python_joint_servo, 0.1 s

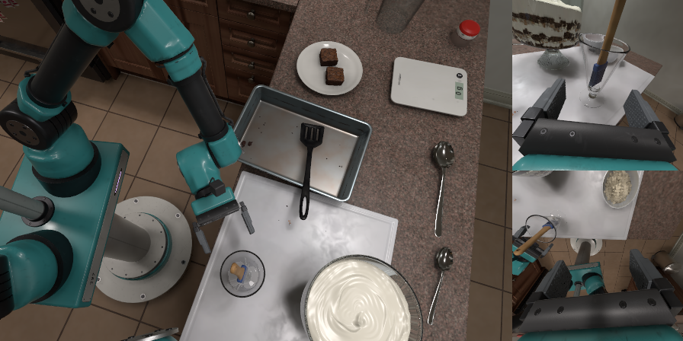R joints -14 14 87 -20 84 17, 551 -294 334, 0 0 -100, 0 -100 0, 94. L joints -8 38 121 121 54 9, 537 -46 101, 50 -86 -11, -87 -50 1, 94. Camera 600 -145 812, -2 35 -94, 100 10 1
right.servo_j([-0.251, 0.249, 1.527, -0.341, 1.462, 0.305])
right.gripper.move(0.094)
left.servo_j([-0.142, 0.657, 2.118, 2.116, 0.946, 0.157])
left.gripper.move(0.094)

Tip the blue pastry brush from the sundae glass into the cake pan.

left.servo_j([-0.180, 0.715, 2.062, 2.160, 0.938, 0.146])
